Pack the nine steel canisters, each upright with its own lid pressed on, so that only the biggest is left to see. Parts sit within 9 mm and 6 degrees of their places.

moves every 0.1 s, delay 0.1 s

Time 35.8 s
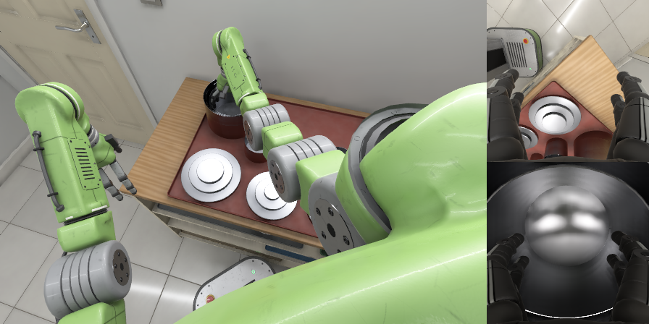C560 R491664408500600500404500526113t518435647i518564647m482564648r482434648e516606335 L415639323500600500451500587126t518574647i518426647m482426647r482574647e440604256 E470560

Rt500504501i500492501m500492501r500507501
Rt500496499i500506498m500506498r500495498
hold
Ri500506499
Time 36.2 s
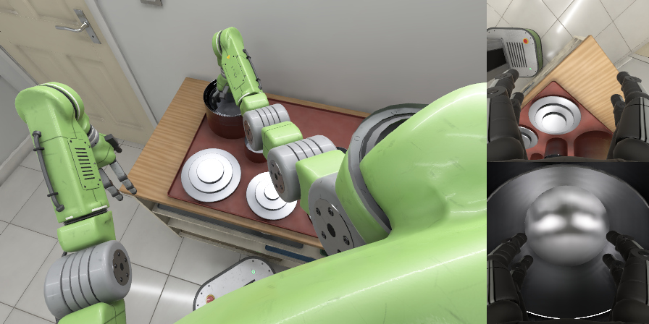C560 R491664408500600500404500527110t518436647i518562647m482562648r482437648e516606335 L415639323500600500451500587126t518574647i518426647m482426647r482574647e440604256 E470560

hold
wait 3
R501498498
hold
hold
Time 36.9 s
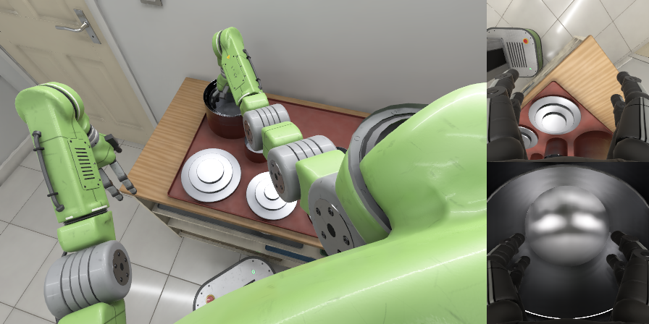C560 R491663408500600500404500527116t518434647i518566647m482566647r482434647e516606335 L415639323500600500451500587126t518574647i518426647m482426647r482574647e440604256 E470560

hold
R500492499t500507500i500495500m500494500r500505500
R500483499t500513500i500489500m500489500r500511500
R500469499t500512500i500489500m500488500r500512500
R501458498i500489500m500488500r500511500
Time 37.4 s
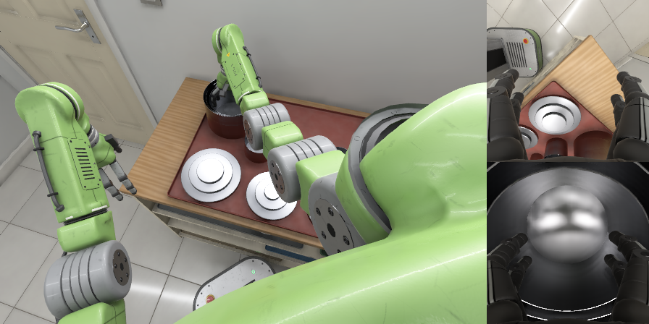C560 R491659408500600500404500527099t518444647i518559647m482558647r482441647e516604335 L415639323500600500451500587126t518574647i518426647m482426647r482574647e440604255 E470560

R504448497t500503500i500489500m500488500r500512500
R510447496t500503500i500489500m500488500r500512500
R527459494t500505500i500490500m500495500r500510500
R544477491499501499500t500508500i500495500m500495500r500505500
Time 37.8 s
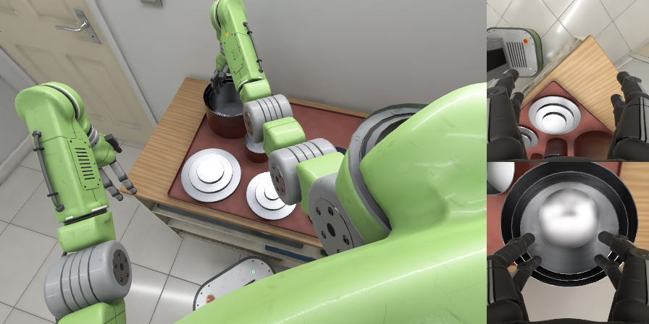C560 R494638408500600501404499526081t518449647i518546647m482544647r482455647e518598337 L415639323500600500451501587126t518574647i518426647m482426647r482574647e440604256 E470560

R555493489499502499500t500509500i500496500r500503500
R558502488t500500499i500495500m500494500r500506500
R559506488500501500500t500508499i500481497m500481497r500518497
R558507488500501500500t500501500i500499500m500499500r500501500
